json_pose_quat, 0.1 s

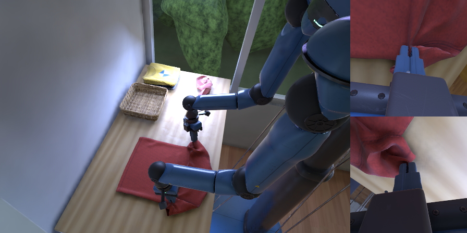R 349 -137 30, -22 16 -96, 76 -59 -27, 2. L 361 210 36, -26 -2 -97, -96 -8 26, 4. Base. Camera 256 602 1036, 18 -64 -75, -95 -30 3
{"right": {"position": [0.349, -0.137, 0.030], "rotation": [0.123, -0.889, -0.437, 0.063], "gripper": 0.002}, "left": {"position": [0.361, 0.210, 0.036], "rotation": [0.095, 0.730, -0.671, -0.088], "gripper": 0.004}, "base": [0.000, 0.000, 0.000]}

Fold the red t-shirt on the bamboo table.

{"right": {"position": [0.348, -0.142, 0.044], "rotation": [0.104, -0.901, -0.418, 0.052], "gripper": 0.000}, "left": {"position": [0.356, 0.217, 0.054], "rotation": [0.077, 0.767, -0.634, -0.062], "gripper": 0.006}}
